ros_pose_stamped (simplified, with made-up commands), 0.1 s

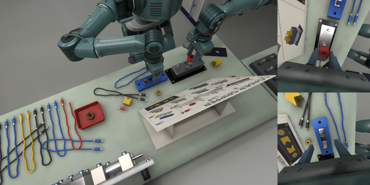R 380 -199 84, 0 1 -100, -100 -1 0, 68. L 395 1 121, 0 0 -100, -100 0 0, 34. Base. Camera 693 -379 667, -39 13 -91, 40 92 -4
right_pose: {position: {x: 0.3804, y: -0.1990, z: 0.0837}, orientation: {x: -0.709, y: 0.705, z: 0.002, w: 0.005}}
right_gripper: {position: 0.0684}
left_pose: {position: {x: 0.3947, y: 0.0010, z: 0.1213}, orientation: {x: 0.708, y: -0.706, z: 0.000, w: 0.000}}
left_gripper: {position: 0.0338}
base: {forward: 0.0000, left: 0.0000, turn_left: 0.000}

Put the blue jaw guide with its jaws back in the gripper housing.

right_pose: {position: {x: 0.3804, y: -0.1990, z: 0.0787}, orientation: {x: -0.709, y: 0.705, z: 0.002, w: 0.005}}
left_pose: {position: {x: 0.3947, y: 0.0010, z: 0.1184}, orientation: {x: 0.708, y: -0.706, z: 0.000, w: 0.000}}
left_gripper: {position: 0.0004}
base: {forward: 0.0000, left: -0.0001, turn_left: 0.000}
